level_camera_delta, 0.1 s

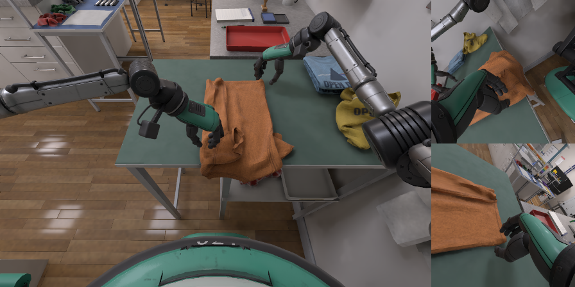R 182 397 552, -4 100 3, -82 -5 57, 36, tips 15 22 124, 21 72 125, 4 73 125, -13 73 121, -28 75 110. L -28 392 263, -2 100 0, -100 -2 -3, 14, tips 15 -32 124, 21 -61 125, 4 -62 126, -13 -62 121, -27 -64 109. Base. Head 0 52. Camera 1341, 0 83 56, 100 0 0

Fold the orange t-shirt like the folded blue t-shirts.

R500500500500500500501t500500500i500500500m500500500r500500500l500500500 L526470515501491490515t500507500i500492500m500493500r500493500l500493500 B500500500
